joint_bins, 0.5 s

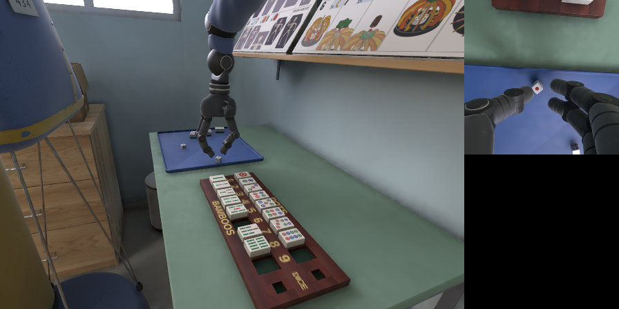R joints 101 15 -114 121 -67 0 8, 552 35 852, -3 0 -100, -100 -9 3, 22, tips 0 -23 177, 15 22 178, -15 21 178. Torso joints 687. Camera 405 -655 1141, 25 88 -40, 96 -26 3

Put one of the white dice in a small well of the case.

127 128 127 126 128 124 126 34 128 130 128 128 126 128 128 126 128 128
